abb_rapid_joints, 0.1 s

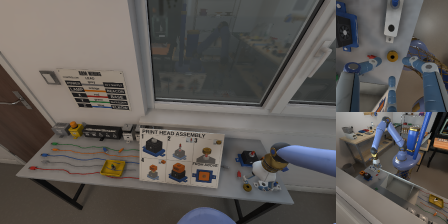R joints 64 34 51 123 -40 41 -159, 411 -134 86, 1 1 -100, -99 12 0, 54, tips 0 -35 146, 30 17 147, -30 17 146. Torso joints 512. Base. Camera 20 178 765, 72 24 -65, 32 -95 0
MoveAbsJ [63.9,33.6,51.3,123.2,-40.1,41.4,-158.9], vmax, fine, tool0;
g_MoveTo 53.5;
Set_thumb [0.0,-34.8,146.5];
Set_index [30.3,17.4,146.5];
Set_middle [-29.9,17.4,146.3];
Set_torso [511.6];
Set_base [0.0,0.0,0.0];

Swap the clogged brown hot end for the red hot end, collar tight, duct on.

MoveAbsJ [60.0,37.1,46.2,124.2,-45.2,37.3,-154.8], vmax, fine, tool0;
g_MoveTo 53.6;
Set_thumb [0.0,-34.5,146.4];
Set_index [29.8,17.7,146.4];
Set_middle [-30.0,17.5,146.2];
Set_base [0.0,0.2,0.0];
